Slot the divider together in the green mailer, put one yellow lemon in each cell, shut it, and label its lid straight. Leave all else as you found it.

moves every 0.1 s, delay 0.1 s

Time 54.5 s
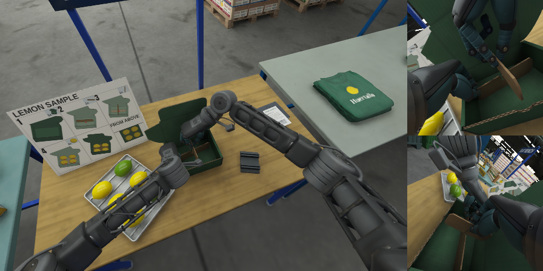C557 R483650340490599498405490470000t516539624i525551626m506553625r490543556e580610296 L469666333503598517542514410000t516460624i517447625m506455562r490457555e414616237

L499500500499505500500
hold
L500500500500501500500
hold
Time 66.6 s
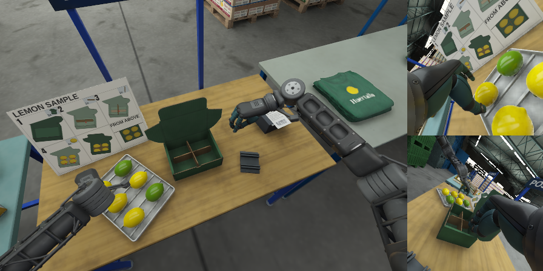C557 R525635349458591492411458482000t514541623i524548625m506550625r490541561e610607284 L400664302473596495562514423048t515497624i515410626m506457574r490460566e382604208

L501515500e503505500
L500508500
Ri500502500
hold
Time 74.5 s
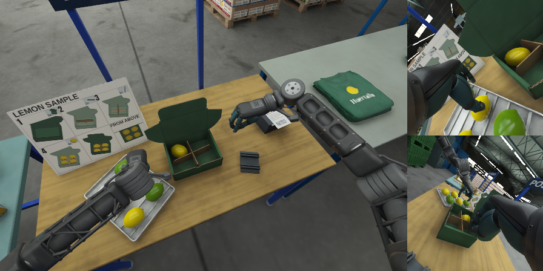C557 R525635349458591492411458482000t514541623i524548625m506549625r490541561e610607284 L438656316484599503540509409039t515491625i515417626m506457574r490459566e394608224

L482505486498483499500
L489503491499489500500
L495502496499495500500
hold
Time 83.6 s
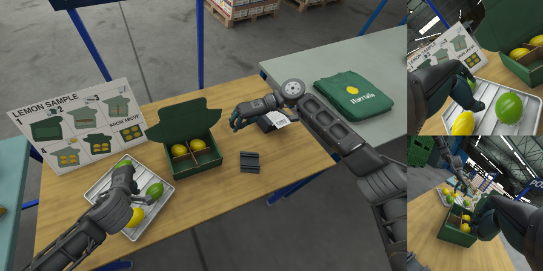C557 R525635349458591492411458482000t514540623i524547625m506549625r490541561e610607284 L432656301498599516543516411039t515491625i515417625m506457574r490460566e384610201

L463506470497481495500
L471505476497485495500
L480504483498489497500
L487502489499493499500
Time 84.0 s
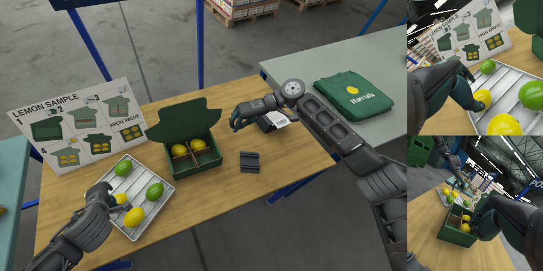C557 R525635349458591492411458482000t514540623i524547625m506549625r490541561e610607284 L419657291502599513563509422039t515490625i515417625m506457574r490460566e380608192

L494501495499496499500
L498500499
hold
hold
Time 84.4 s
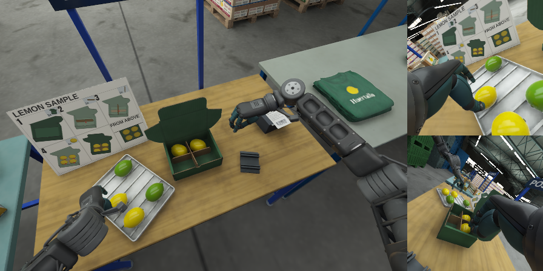C557 R525635349458591492411458482000t514540623i524547625m506549625r490541561e610607284 L417658289502599512567508426039t515490625i515417625m506457574r490460566e379607190

L500505501500504500500t500506500i500493500
L500511501501506500500
L500519500501505500500
L500524500501503500500
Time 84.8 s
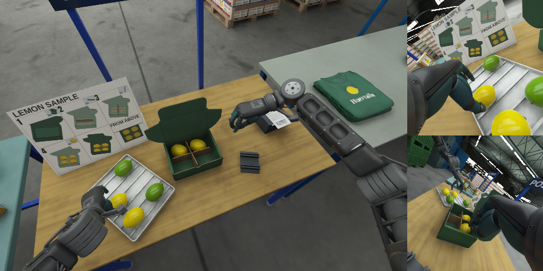C557 R525635349458591492411458482000t514540623i524547625m506549625r490541561e610607284 L417662289503599513562508422047t515496625i515410625m506457574r490460566e380607188

L501522501500502500500
L500516501e502502502
L500509500
hold
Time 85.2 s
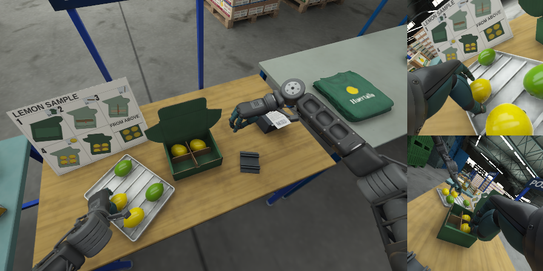C557 R525635349458591492411458482000t514540623i524547625m506549625r490541561e610607284 L417670290503599513560508421048t515497625i515410625m506457574r490460566e380609188

hold
hold
Lt500495500i500507500
Lt500489500i500513500
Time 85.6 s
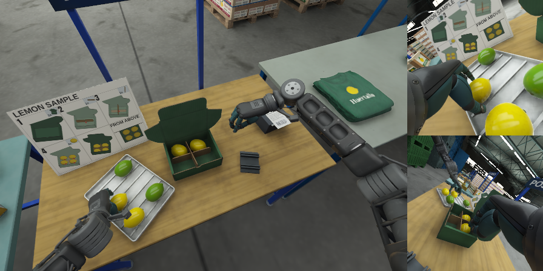C557 R525635349458591492411458482000t514540623i524547625m506549625r490541561e610607284 L417670289503599513560508421046t515496625i515412625m506457574r490460566e381609188

Lt500489500i500513500
Lt500501500i500501500
Lt501496500i501504500m500500499r500500499
Lt501490499i501510499m500500497r500500497
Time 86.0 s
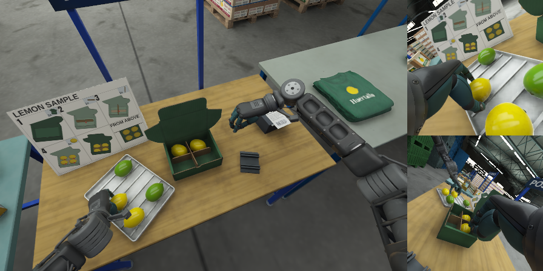C557 R525635349458591492411458482000t514540623i524547625m506549625r490541561e610607284 L417670289503599513560508421039t515492625i515418625m506457574r490460566e380609188

Lt500486499i501513499
Lt500487499m500500497r500500497
Lt500485499i501516498m500500497r500500497
Lt501484499m500500497
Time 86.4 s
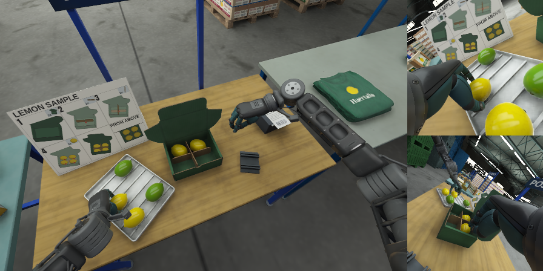C557 R525635349458591492411458482000t514540623i524548625m506549625r490541561e610607284 L417670289503599513560508421036t515490624i515420625m506456571r490460562e381609188

L500498500m500500497r500500497
L500491500m500500497
L500481501m500500497r500499497
Ri500501500 L501468501
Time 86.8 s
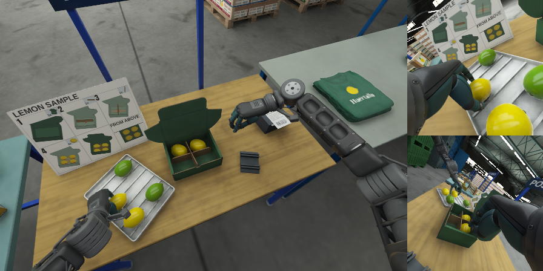C557 R525635349458591492411458482000t514540623i524548625m506549625r490541561e610607284 L417667289503599513560508421035t514489625i515421625m506456567r490460559e380608188

L504458503500502500500t502485498m500500497r500499498
L520463512500509501500
L538475522500517501500e505503528
L551486529500522500500m500499499r500499499e510507536
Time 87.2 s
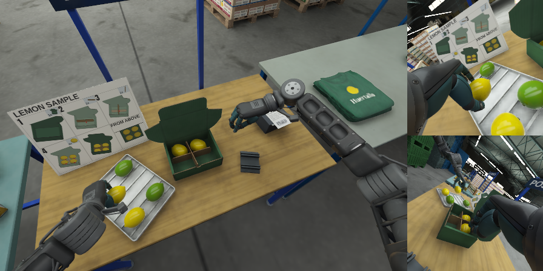C557 R525635349458591492411458482000t514540623i523547625m506549625r490541561e610607284 L426652294504599512549509414035t515489624i515421625m506456563r490458557e380606195

L554491532500524500500e515509539
L555494532500524500500e518509540
Ri501502500 L555496532500524499500e520507540
L555498532500524499500e522504540
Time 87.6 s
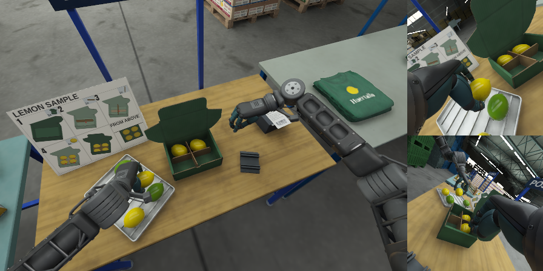C557 R525635349459591492411458482000t514540623i523547625m506549625r490541561e610607284 L450649308508599510516508402036t515489624i515421625m506455563r490458556e387610212

L555499532501524500500e525501541
L555500532501524500500
L555501532500524499500
L555502532500524499500
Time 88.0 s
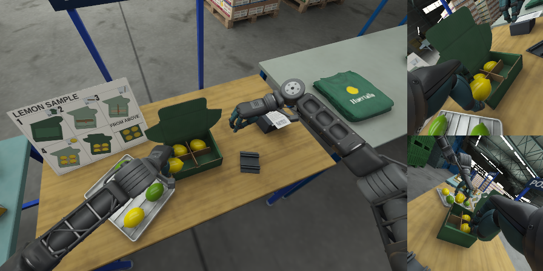C557 R525635349459591492411458482000t514540623i524547625m506549625r490541561e610607284 L471649320511599507484508402036t515489624i515421625m506455563r490458556e396610226

L553502531501523500500
L547502527501521500500
L539502523500517499500
L527502516500512499500
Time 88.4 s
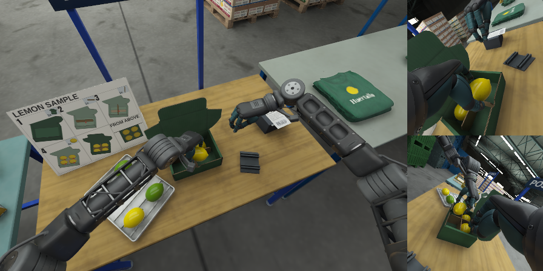C557 R525635349459591492411458482000t514540623i524547625m506549625r490541561e610607284 L493650332513599503453509412036t515489624i515421625m506455563r490458556e411607242

L517501510500507500500e515493512
L507501504500503500500
hold
L499500500
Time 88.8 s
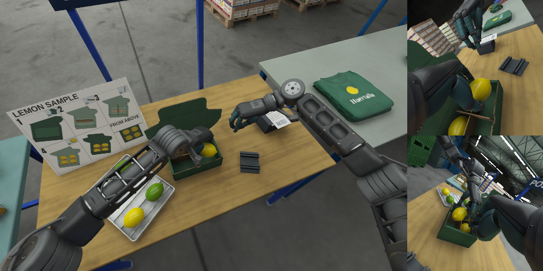C557 R525635349458591492411458482000t514540623i524547625m506549625r490541561e610607284 L499650336513599501445508417036t515489624i515421625m506455563r490458556e419605248

hold
L500500501
L500507500
L500515500500501500500
L500524499
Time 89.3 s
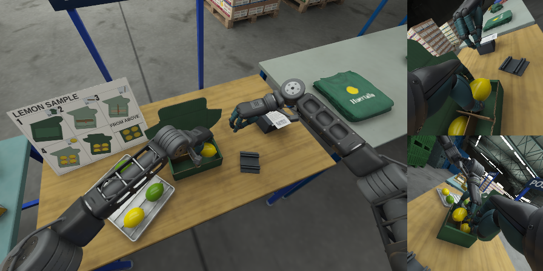C557 R525635349458591492411458482000t514540623i524547625m506549625r490541561e610607284 L499652336513599502445509417036t515489624i515421625m506455563r490458556e419605247

L500530499
L499530500
Ri500503501 L498524501
L498518502
